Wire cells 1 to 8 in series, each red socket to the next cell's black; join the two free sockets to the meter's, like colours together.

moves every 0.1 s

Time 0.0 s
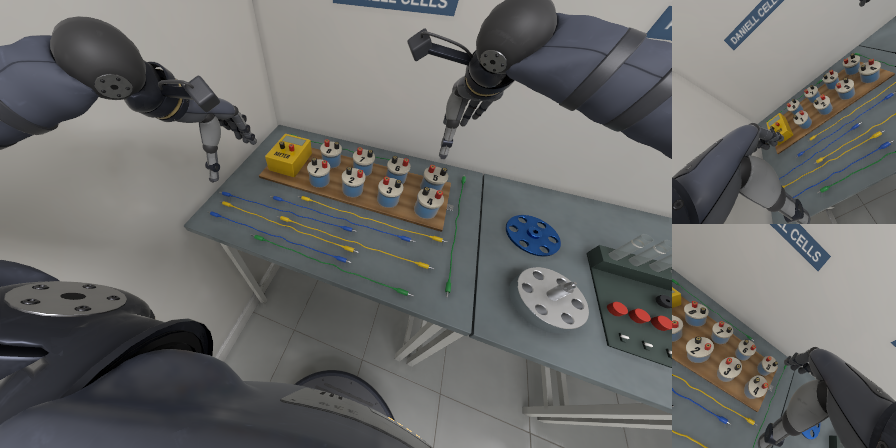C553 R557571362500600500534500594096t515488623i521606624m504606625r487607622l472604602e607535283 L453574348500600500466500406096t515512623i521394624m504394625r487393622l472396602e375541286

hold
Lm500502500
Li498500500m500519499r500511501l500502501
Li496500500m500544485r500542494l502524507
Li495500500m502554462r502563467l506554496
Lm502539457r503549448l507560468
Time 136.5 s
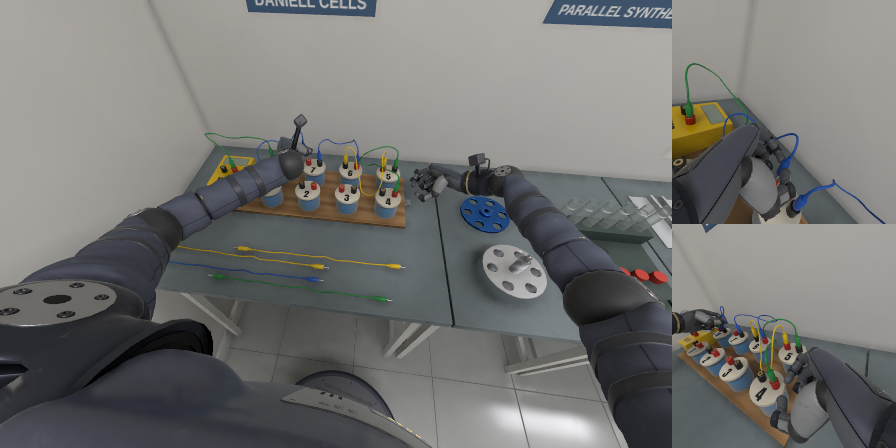C553 R556629378426566489485499599009t518530606i518564607m507544574r490541566l479539559e596584282 L477623420548555569582499443002t518466606i519442607m507455564r490458557l478459552e418594317

R502504501 L507509505t500495498i501505497l500499499
L502504501501500500500t500497499i500503498
L500501500m500500501l500500501
R500500500 Lr500501501
Ll501501501
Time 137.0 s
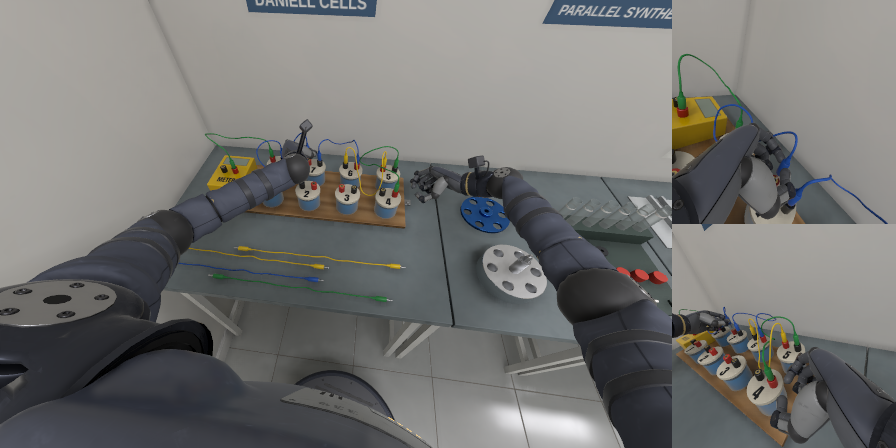C553 R557630379426566489485499599009t518530606i518564607m507544574r490541566l479539559e595584283 L479625422547554569583500444002t518466606i518442607m507455564r490458557l478459552e421596317

hold
hold
L499501500501500499500t500496498i501505498
L498503500502500499500r500499499
L498504500t500495498m500500499l500499499
hold
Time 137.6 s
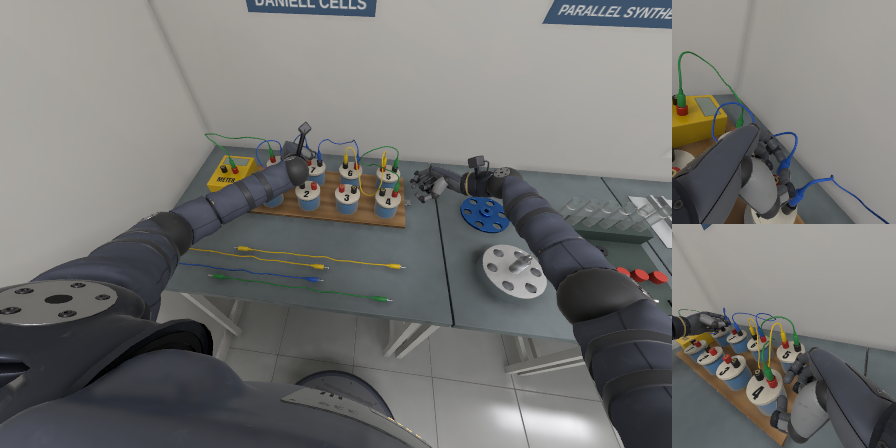C553 R557630379426566489485499599009t518530606i518564607m507544574r490541566l479539559e595584283 L479626422548552570583500444002t518466606i518442608m507455564r490457557l478459552e421596317

L500502500r500500499
L500503500
L500504500
L500504500
L500503500
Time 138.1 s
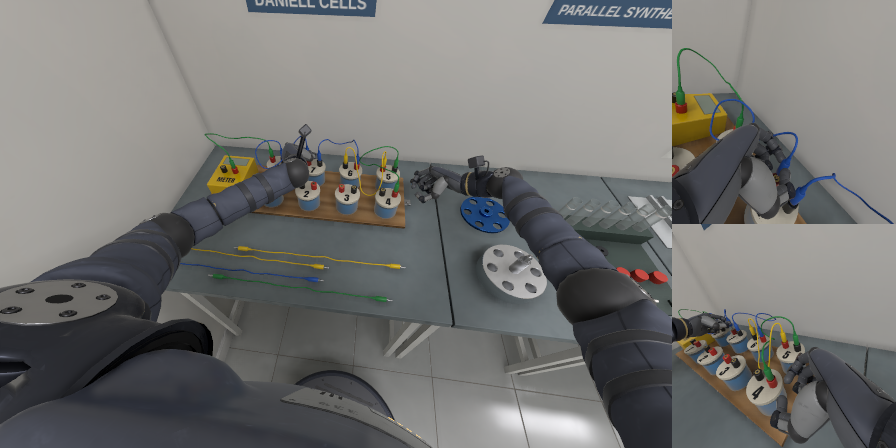C553 R557630379426566489485499599009t518530606i518564607m507544574r490541566l479539559e595584283 L479628422548552570583500444002t518466606i518442608m507455563r490457556l478458551e422597316

L500502500
hold
hold
hold
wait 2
L500500499t501493497i502508496
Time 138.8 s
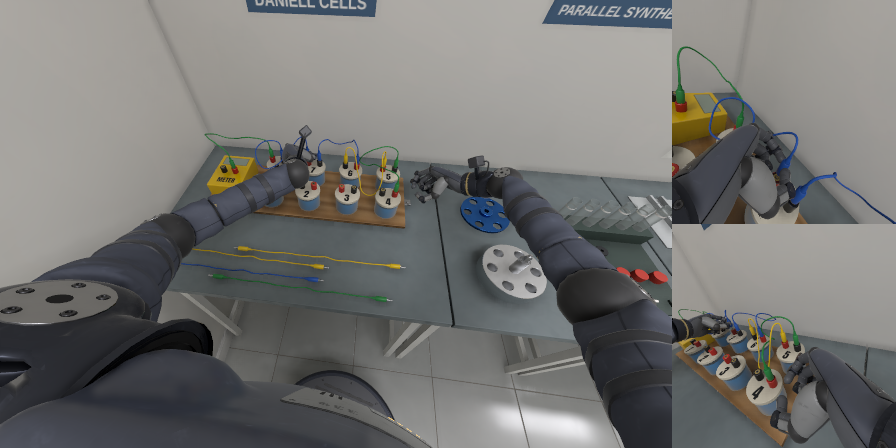C553 R557630379426566489485499599009t518530606i518564607m507544574r490541566l479539559e595584283 L479629422548552570583500444002t518466606i518442608m507455563r490457556l478458551e422597316

L500501498t501491495i502510494
L500503499t501490495
L500505499
L501507499t501489495i502511494
L501509499t501486493i502513492
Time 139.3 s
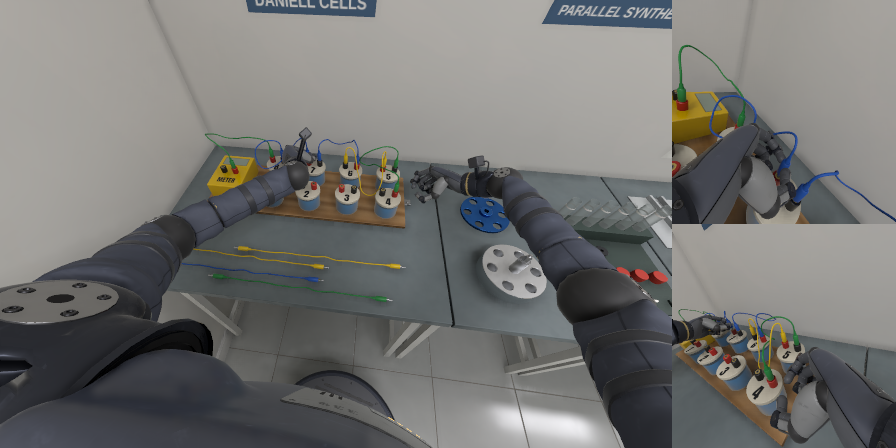C553 R557630379426566489485499599009t518530606i518564607m507544574r490541566l479539559e595584283 L479630422548552571583500444002t518466606i519442608m507455563r490457556l478458551e422598316

L502510499500500499500t501484492i502514491
L501511499t501482490i500516490
L501513499t501481489i500518489
L502514499t502479487i503520486
L502512499
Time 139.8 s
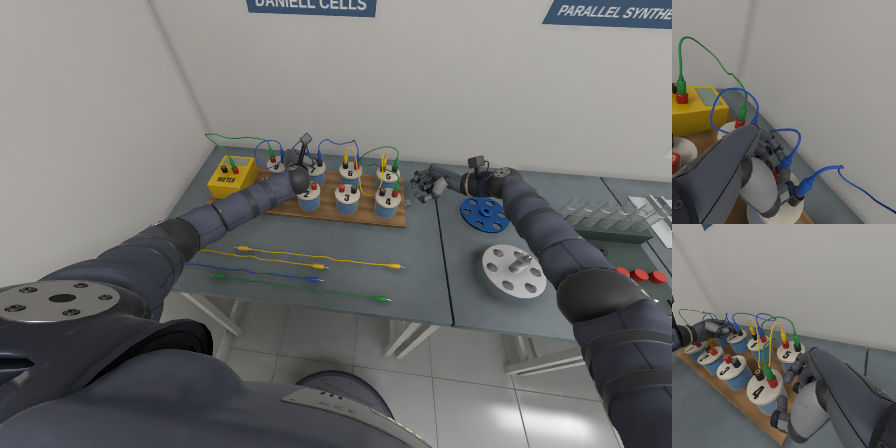C553 R557630379426566489485499599009t518530606i518564607m507544574r490541566l479539559e595584283 L479633422548551571583500444001t519464606i519441609m507455563r490457556l478458551e424600315

L502507499
L501505499e500498501
L501503499e498497502
L500501499
L500499499
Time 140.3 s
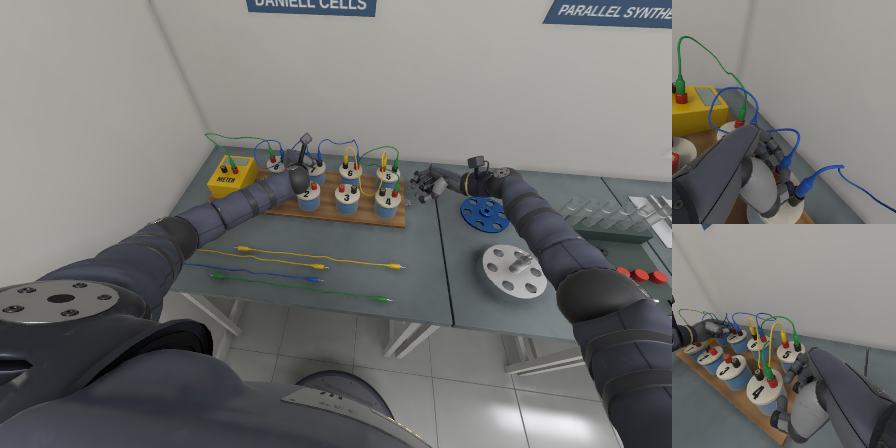C553 R557630379426566489485499599009t518530606i518564607m507544574r490541566l479539559e595584283 L479633422548552571583500444001t518464606i518441609m507455563r490457556l478458551e423599316

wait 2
L500499499t502481488i504519487m500499499
Lt502483489i504517488r500499499l500500499
Lt502482489i504518488
Lt501486492i503515491
Lt501489494i503512493
Li503513492
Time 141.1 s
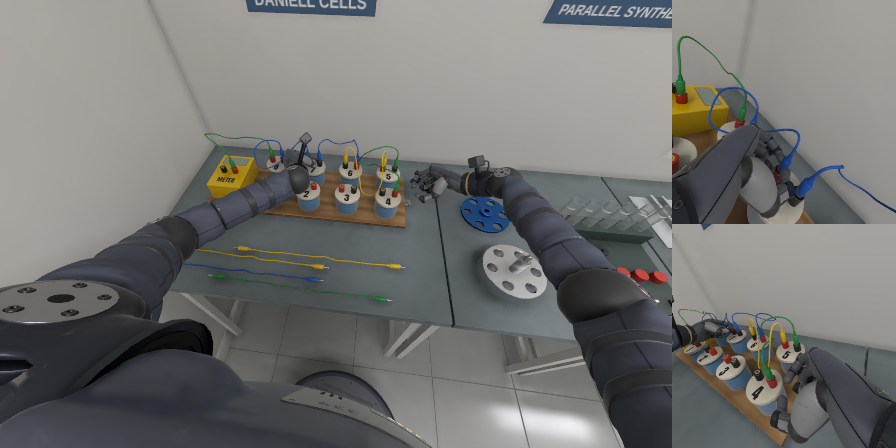C553 R557630379426566489485499599009t518530606i518564607m507544574r490541566l479539559e595584283 L479633422548552571583500444001t518464606i519441609m507454562r490456555l478458550e423598316

Lt501491495i501510494
Lt500488493i498512492
Lt500487493
L500499500t501490495i501510494
L500498499t501492496i502509495
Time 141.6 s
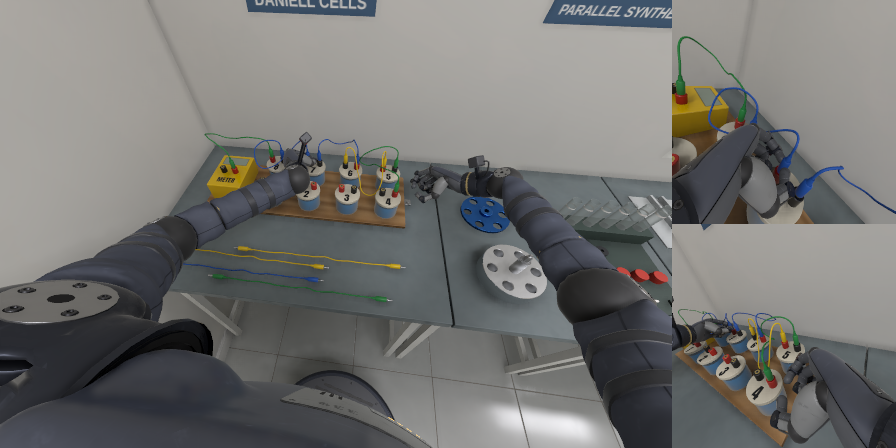C553 R557630379426566489485499599009t518530606i518564607m507544574r490541566l479539559e595584283 L479633422548552571583500444002t517465606i518442609m507454562r490456555l478458550e423598316

Lt501496497i501505496m500501503r500501502l500501501
L499496498t500501499i500499498m500501506r500503506l501502505
L496489494t500505501i499495499m500501510r500504507l501502509
L494482491t500506502i499495500m500500506r500502507
L496478493t500504500m500500502
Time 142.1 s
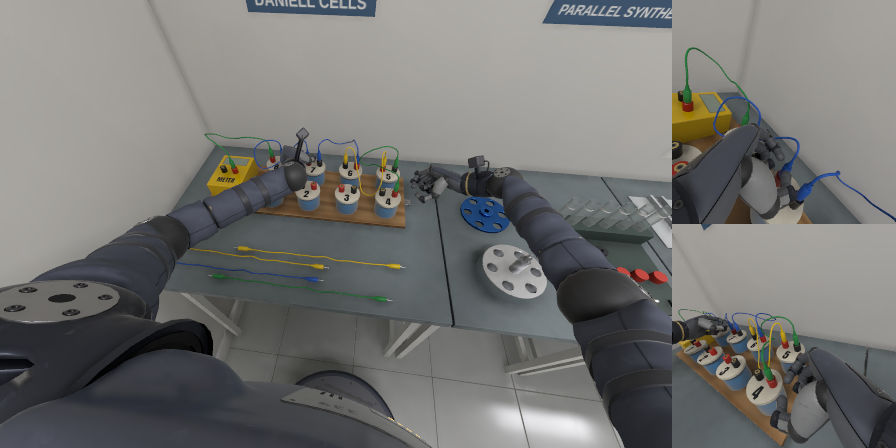C553 R557630379426566489485499599009t518530606i518564607m507544574r490541566l479539559e595584283 L477627419548552571583500444009t517470607i518437608m507456571r490460564l479461559e419597315

L499475498499501501500m500500502r500499503
L500470501496504503500t500500499
L501470501493507505500r500500501e489477510
L501476500491510507500m500500502
L501483499490512509500
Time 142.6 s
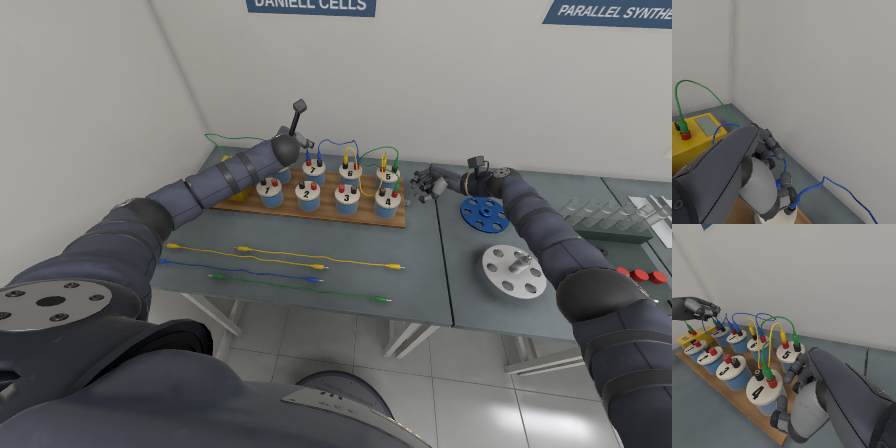C553 R557630379426566489485499599009t518530606i518564607m507544574r490541566l479539559e595584283 L478614419551563559576500435009t517470606i518436608m507456574r490460566l479460559e414589319

L501488500490513510500
L501489501490513511500
L501488501490512511500
L501488500491512511500
L502488500491513512500
